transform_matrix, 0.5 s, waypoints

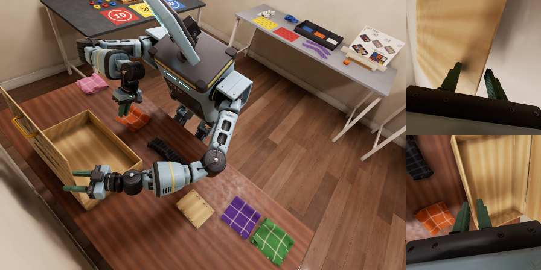R 441 -51 261, 31 -1 -95, 95 0 31, 15. L 761 83 247, 67 -74 -5, 74 67 4, 46. Base. Camera 822 554 1005, -57 -29 -76, -63 75 19
right matrix: 0.007 0.951 0.310 0.441 1.000 -0.003 -0.014 -0.051 -0.012 0.310 -0.951 0.261; gripper: 0.015
left matrix: -0.003 0.742 0.671 0.761 0.070 0.669 -0.740 0.083 -0.998 0.044 -0.054 0.247; gripper: 0.046
base: 0.000 0.000 0.000

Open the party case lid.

right matrix: -0.002 0.951 0.308 0.442 1.000 0.006 -0.011 -0.051 -0.013 0.308 -0.951 0.261
left matrix: -0.035 0.743 0.668 0.768 0.070 0.669 -0.740 0.083 -0.997 0.020 -0.075 0.248
